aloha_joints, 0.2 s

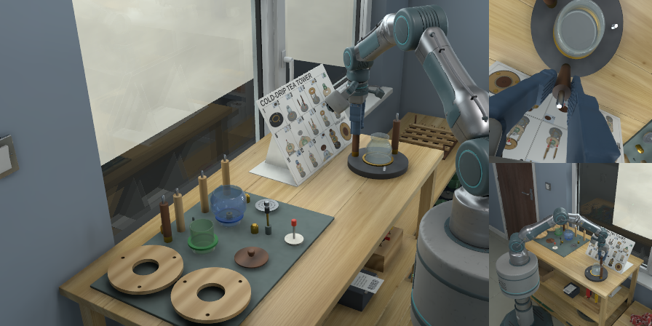R joints 40 53 71 -1 57 -50, 556 -437 122, -1 0 -100, -19 98 0, 23. Torso joints 205. Base. Camera -190 1222 946, 52 -72 -46, -82 -57 -4
[0.690, 0.918, 1.234, -0.011, 0.992, -0.878, 0.25, 0.205, 0.000, 0.000, 0.000]

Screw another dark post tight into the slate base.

[0.687, 0.925, 1.219, -0.001, 0.990, -0.357, 0.00, 0.205, 0.000, 0.000, 0.000]
